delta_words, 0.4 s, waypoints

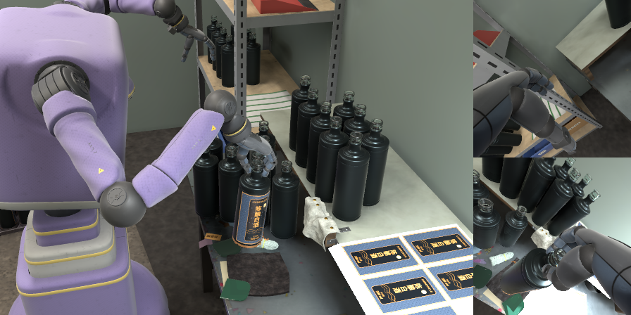R 35 707 1069, -11 99 -2, 96 11 24, 20, tips 19 32 102, 26 68 107, 7 68 107. L -135 695 1751, 0 100 1, -97 1 -24, 83, tips 17 11 104, 26 -92 107, 7 -92 107. Camera 1029, 0 53 85, 100 0 0

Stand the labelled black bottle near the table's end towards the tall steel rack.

R left 1 up 16 away 1 tipright 1 close 15t501524485i500478493m500489498 L right 0 tipaway 0
